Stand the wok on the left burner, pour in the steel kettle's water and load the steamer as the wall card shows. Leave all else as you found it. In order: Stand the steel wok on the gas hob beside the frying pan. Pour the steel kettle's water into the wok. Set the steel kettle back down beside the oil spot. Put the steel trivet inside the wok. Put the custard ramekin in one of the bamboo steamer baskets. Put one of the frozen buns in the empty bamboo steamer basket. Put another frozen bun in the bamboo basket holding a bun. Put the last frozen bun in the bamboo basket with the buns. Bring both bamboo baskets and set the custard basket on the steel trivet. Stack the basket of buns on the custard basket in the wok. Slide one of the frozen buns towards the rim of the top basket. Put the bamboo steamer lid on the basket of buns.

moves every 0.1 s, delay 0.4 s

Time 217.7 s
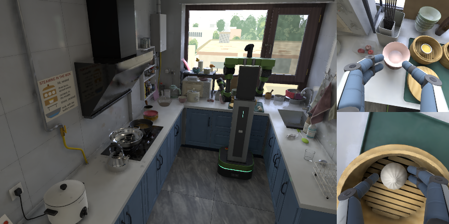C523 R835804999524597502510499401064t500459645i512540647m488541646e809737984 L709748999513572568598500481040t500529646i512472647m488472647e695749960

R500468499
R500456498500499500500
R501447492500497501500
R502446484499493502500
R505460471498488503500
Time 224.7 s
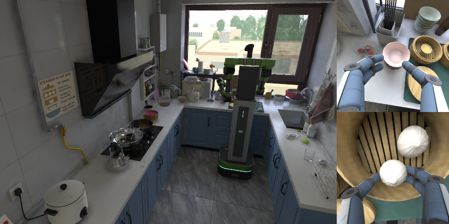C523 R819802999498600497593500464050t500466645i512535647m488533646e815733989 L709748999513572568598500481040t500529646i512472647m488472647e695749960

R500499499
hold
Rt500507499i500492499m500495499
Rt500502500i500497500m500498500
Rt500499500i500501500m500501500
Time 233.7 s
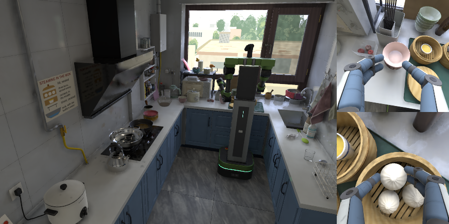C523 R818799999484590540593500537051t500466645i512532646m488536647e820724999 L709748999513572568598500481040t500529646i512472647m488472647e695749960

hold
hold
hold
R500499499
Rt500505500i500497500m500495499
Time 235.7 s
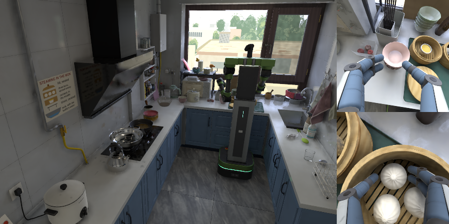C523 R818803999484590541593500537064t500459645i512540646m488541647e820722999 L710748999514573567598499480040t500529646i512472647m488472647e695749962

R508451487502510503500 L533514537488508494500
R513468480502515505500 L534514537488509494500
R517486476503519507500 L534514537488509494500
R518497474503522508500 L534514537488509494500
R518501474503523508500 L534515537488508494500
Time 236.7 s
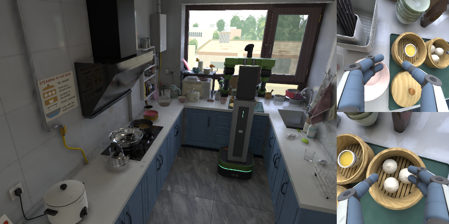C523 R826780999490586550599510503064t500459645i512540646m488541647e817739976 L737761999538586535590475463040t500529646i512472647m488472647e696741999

R518502474504523508500 L509538508
R518502473503523508500 L504533503
R518502474503522507500 L501524500500500500500
R517502475503521507500
R515502478503519506500
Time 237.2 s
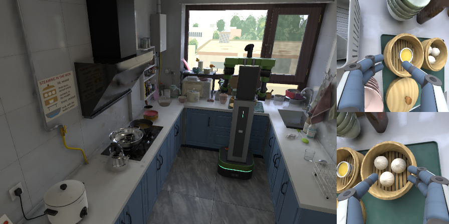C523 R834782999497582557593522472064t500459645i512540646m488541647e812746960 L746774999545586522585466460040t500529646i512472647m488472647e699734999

R512502483503515505500
R508501488502510503500 L500500499
hold
hold
hold
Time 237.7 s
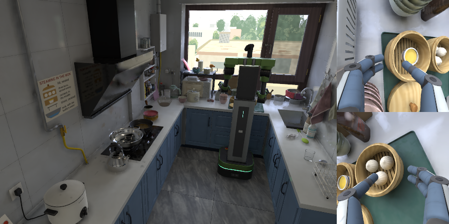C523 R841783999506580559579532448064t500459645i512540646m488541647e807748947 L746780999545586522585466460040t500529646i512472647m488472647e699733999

hold
R501506502t500509500i500492500m500492500 L502506501
R502514506t500512500i500488500m500488500 L504513502
R502521509t500512500i500488500m500488500 L507519504
R502525511500501501500t500503500i500498500m500497500 L508522504
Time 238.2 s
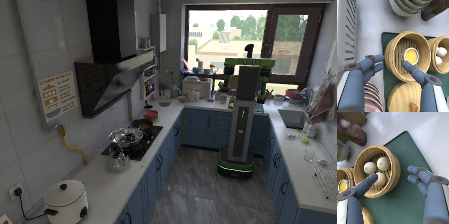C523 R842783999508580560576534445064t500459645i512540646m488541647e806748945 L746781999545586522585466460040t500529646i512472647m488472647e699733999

R502525511t500502500i500498500m500497500 L509524504
R502524511t500502500i500498500m500497500 L509524504
R502522511t500506499i500494499m500494499 L509522504
R502521511t500501500i500499500m500498499 L508522503
R502519511i500499500 L508520503
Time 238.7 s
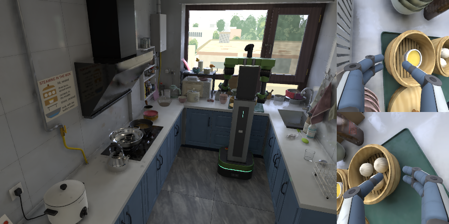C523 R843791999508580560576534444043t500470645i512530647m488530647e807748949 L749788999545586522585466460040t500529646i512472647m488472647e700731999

R501517509m500501500 L508518502
R500511506 L505511502
hold
L500501499
L500499498
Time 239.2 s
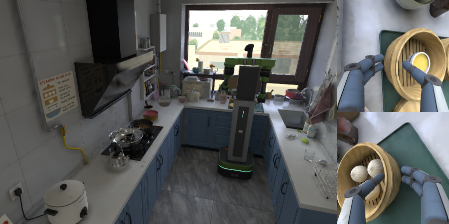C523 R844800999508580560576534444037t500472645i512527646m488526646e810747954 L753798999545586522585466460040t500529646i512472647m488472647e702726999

hold
R500500499
hold
Rt500504500i500496500m500497500 Lt500496500i500504500m500504500
Rm500496500 Lt500495500i500505500m500505500
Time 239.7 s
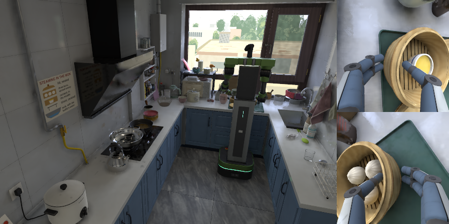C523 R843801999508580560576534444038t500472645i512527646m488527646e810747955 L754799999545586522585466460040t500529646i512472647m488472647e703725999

Rt500504500i500496500m500496500 Lt500495500i500505500m500505500
Rt500504500i500496500m500496500 Lt500495500i500505500m500505500
Rt500504500i500496500m500496500 Lt500495500i500505500m500505500
R500499499t500504500i500496500m500496500 Lt500495500i500505500m500505500
Rt500504500i500496500m500496500 Lt500495500i500505500m500505500
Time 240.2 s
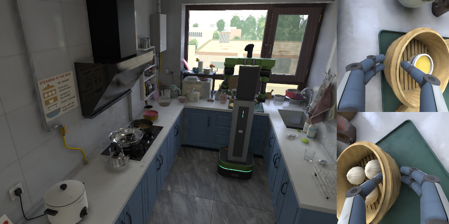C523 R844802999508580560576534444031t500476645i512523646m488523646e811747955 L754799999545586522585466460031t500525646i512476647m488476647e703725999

Rt500504500i500496500m500496500 Lt500495500i500505500m500505500
Rt500504500i500496500m500496500 Lt500495500i500505500m500502500
Rt500504500i500496500m500496500 Lt500495500i500505500m500500499
Rt500504500i500496500m500501500 Lt500495500i500505500m500499500
Rt500504500i500496500m500501500 Lt500495500i500505500
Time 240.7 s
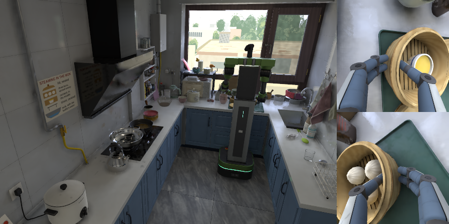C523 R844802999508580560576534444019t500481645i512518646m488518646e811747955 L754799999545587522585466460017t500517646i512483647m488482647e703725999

Rt500502500i500496500 Lt500499500i500501500
Rt500499500i500496500 Lt500488494i500510495m500510496
Ri500495500 Lt500477487i500519491m500519493
Ri500495500 Lt500470481i500525487m500524489
Rt500506498i500496498m500496499 Lt500472482
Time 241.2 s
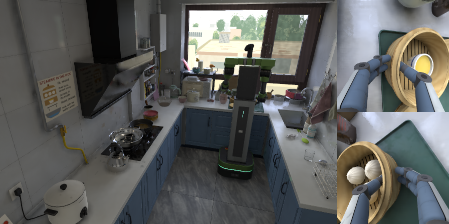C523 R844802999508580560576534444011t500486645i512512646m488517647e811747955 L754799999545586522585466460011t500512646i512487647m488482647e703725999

Rt500516493i500490495m500488496 Lt500472482i500525487
R499498499t500519492i500488494m500486495
R500494499t500518491i500486493m500487495 L499494498
R501490499t500520490i500484492m500485494 L499489498
R502485498t500522488i500481490m500482492 L499484499
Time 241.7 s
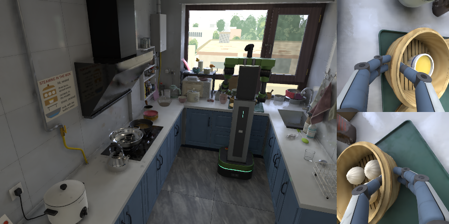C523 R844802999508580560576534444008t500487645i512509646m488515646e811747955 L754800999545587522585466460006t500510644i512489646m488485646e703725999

R502482498t500525486i500480489m500480491 L500481499
R502479498t500528483i500478487m500478489 L500479498
R503477498i500478488m500478490 L500477498
R503477498 L499476498
R503479497 L499478499
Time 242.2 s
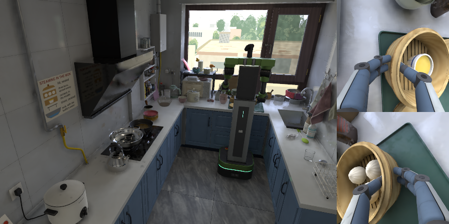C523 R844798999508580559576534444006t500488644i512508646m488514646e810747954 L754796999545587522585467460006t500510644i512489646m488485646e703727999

R502485498501500501500 L499485498
hold
hold
hold
hold
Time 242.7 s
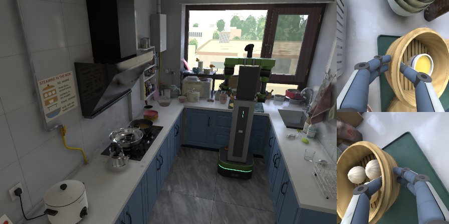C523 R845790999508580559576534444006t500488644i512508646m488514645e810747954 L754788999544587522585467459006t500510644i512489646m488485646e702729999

hold
R501489498501499501500 L499488497499499498500
R502477497501498501500 L497476496
R503462496501497502500 L496461494500498498500
R503452494501497502500 L495451492500498499500
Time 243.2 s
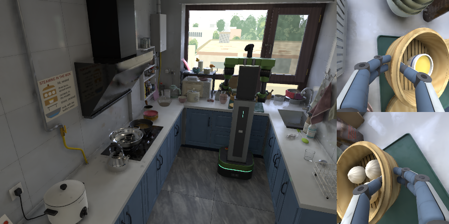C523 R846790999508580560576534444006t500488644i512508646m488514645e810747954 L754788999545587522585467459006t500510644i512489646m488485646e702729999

R504446493501497503500 L494445489500497499500
R505444492501496502500 L493443487500497499500
R505446488501495502500 L491445482499496499500
R505449483501494502500 L489448476499495499500
R504456475501493502500 L486455467499495499500
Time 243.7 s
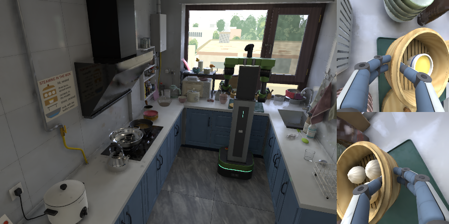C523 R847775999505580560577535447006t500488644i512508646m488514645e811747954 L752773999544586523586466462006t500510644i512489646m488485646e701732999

R504463469501492502500 L483462459500495499500
R503472463500491502500 L481471452500495499500
R502479460500491501500 L480478449500495499500
R501485459500491501500 L480484447499495499500
R501488459500491501500 L480488448499495499500
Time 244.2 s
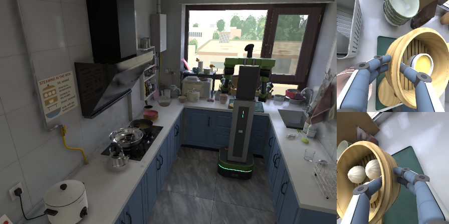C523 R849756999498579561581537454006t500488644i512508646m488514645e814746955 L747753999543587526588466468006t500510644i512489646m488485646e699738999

R501490465500492501500 L482491455499496499500
R501492472500494501500 L486493465500497499500
R500495483500496501500 L492495478
hold
L498498496
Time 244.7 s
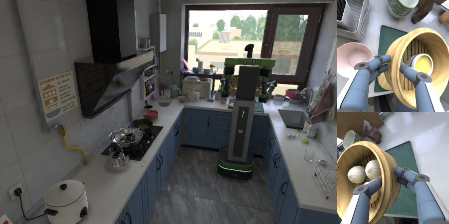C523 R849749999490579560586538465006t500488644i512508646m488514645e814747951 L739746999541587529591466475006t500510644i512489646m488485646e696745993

hold
hold
hold
hold
hold
